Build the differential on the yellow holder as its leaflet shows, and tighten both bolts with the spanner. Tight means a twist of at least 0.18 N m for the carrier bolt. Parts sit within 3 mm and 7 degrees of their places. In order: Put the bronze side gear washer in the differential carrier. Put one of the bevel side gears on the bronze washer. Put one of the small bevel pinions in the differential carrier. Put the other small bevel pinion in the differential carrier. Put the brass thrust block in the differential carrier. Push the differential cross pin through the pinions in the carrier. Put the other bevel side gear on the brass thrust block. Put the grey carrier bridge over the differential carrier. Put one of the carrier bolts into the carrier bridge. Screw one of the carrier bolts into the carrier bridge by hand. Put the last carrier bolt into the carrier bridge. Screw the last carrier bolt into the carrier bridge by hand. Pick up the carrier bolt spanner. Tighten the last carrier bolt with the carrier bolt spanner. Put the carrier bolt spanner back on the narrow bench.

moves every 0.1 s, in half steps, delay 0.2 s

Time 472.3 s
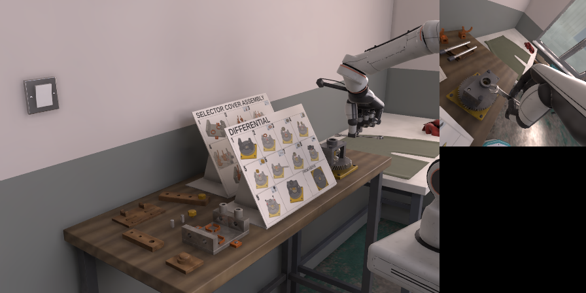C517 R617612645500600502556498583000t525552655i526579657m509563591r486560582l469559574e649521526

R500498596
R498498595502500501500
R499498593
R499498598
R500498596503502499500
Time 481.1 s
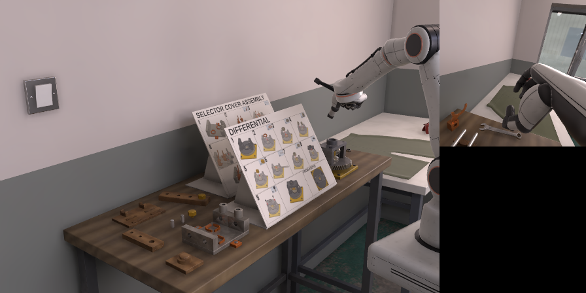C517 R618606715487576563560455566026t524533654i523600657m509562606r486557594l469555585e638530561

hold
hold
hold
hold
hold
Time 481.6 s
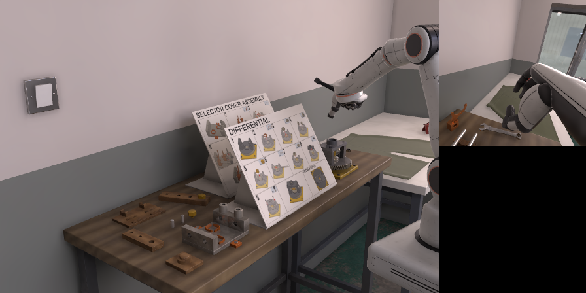C517 R618606715487576563560455566026t524533654i523600657m509562606r486557594l469555585e638530561

done
